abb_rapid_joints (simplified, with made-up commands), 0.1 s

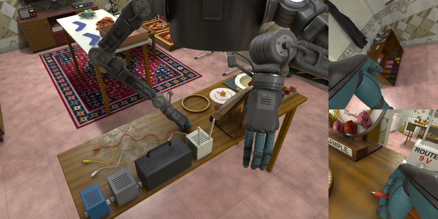R joints 1 54 -94 103 -32 -9 67, -1 -113 -5, -32 17 -93, 48 88 0, 0, tips 18 35 105, 19 56 107, 6 44 69, -10 40 62. L joints 58 43 -52 124 43 -98 60, 507 144 464, 0 0 -100, -100 0 0, 96, tips 15 12 123, 21 -106 124, 4 -106 125, -13 -107 122. Torso joints 508. Base. Camera 917 71 891, -73 -24 -64, -26 96 -6
T_ROB_R: MoveAbsJ [1.1,53.7,-93.9,103.3,-32.2,-9.5,67.3], v10, fine, tool0;
T_ROB_R: g_MoveTo 0.3;
T_ROB_R: Set_thumb [17.9,34.7,105.4];
T_ROB_R: Set_index [19.0,56.0,107.0];
T_ROB_R: Set_middle [5.9,43.8,69.4];
T_ROB_R: Set_ring [-9.9,40.3,61.9];
T_ROB_L: MoveAbsJ [57.9,43.3,-52.2,123.7,42.9,-97.9,60.2], v10, fine, tool0;
T_ROB_L: g_MoveTo 96.0;
T_ROB_L: Set_thumb [15.1,12.0,123.1];
T_ROB_L: Set_index [21.1,-105.7,124.2];
T_ROB_L: Set_middle [4.0,-106.2,125.3];
T_ROB_L: Set_ring [-12.5,-106.9,121.5];
Set_torso [508.0];
Set_base [0.0,0.0,0.0];

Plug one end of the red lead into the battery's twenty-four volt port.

T_ROB_R: g_MoveTo 0.0;
T_ROB_R: Set_thumb [18.0,36.6,104.3];
T_ROB_R: Set_index [19.4,52.2,105.4];
T_ROB_R: Set_middle [6.9,43.8,66.4];
T_ROB_R: Set_ring [-9.9,40.3,58.9];
Set_base [-0.1,0.0,0.0];
